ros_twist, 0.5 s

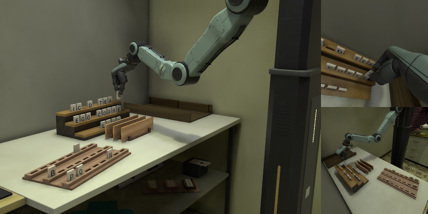R 820 -138 180, 5 -1 -100, 98 -18 5, 0, tips 19 43 149, 22 65 150, 8 54 78, -14 51 70. Base. Camera -455 1198 477, 59 -78 -20, -80 -60 1

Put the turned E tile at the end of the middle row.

twist: {linear: {x: 0.034, y: -0.089, z: -0.073}, angular: {x: 0.00, y: 0.00, z: 0.27}}
gripper: {position: 0.000}
thumb: {thumb_x: 0.000, thumb_y: 0.000, thumb_z: 0.000}
index: {index_x: 0.000, index_y: 0.000, index_z: 0.000}
middle: {middle_x: 0.000, middle_y: 0.000, middle_z: 0.000}
ring: {ring_x: 0.000, ring_y: 0.000, ring_z: 0.000}
cmd_vel: {linear: {x: 0.000, y: 0.000}, angular: {z: 0.000}}
